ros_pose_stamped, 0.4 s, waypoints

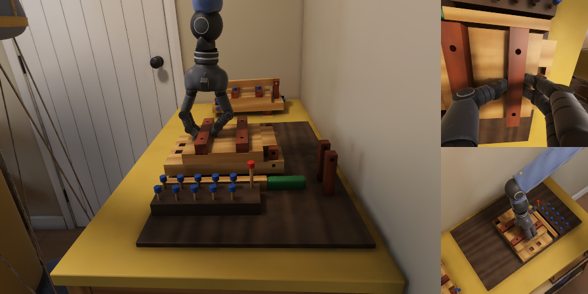R 671 -230 119, -10 2 -99, -97 24 10, 24, tips 0 -23 175, 15 24 178, -15 24 177. Base. Camera 605 -980 394, 12 91 -40, 98 -17 -8
pose: {position: {x: 0.6714, y: -0.2303, z: 0.1186}, orientation: {x: 0.616, y: -0.786, z: -0.040, w: 0.032}}
gripper: {position: 0.0238}
thumb: {thumb_x: 0.0000, thumb_y: -0.0228, thumb_z: 0.1745}
index: {index_x: 0.0152, index_y: 0.0235, index_z: 0.1776}
middle: {middle_x: -0.0152, middle_y: 0.0236, middle_z: 0.1774}
base: {forward: 0.0000, left: 0.0000, turn_left: 0.000}

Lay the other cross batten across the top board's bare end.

pose: {position: {x: 0.6683, y: -0.2304, z: 0.1093}, orientation: {x: 0.615, y: -0.785, z: -0.057, w: 0.047}}
gripper: {position: 0.0093}
thumb: {thumb_x: 0.0000, thumb_y: -0.0029, thumb_z: 0.1676}
index: {index_x: 0.0152, index_y: 0.0063, index_z: 0.1718}
middle: {middle_x: -0.0152, middle_y: 0.0073, middle_z: 0.1721}
